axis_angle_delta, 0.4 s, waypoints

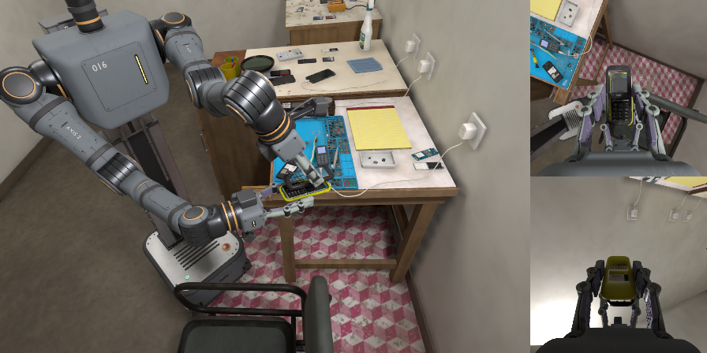R 680 116 308, 36 93 -4, -93 36 0, 48. L 686 142 364, 17 42 -89, 93 -37 0, 45. Camera 1001 -206 817, -57 42 -70, 66 74 -10

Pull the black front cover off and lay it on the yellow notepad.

right position: 0.0 0.1 0.0; gripper: 4.0
left position: -1.0 12.2 -1.7; rotation: 0.28 -0.15 -0.95 1.1; gripper: 3.7
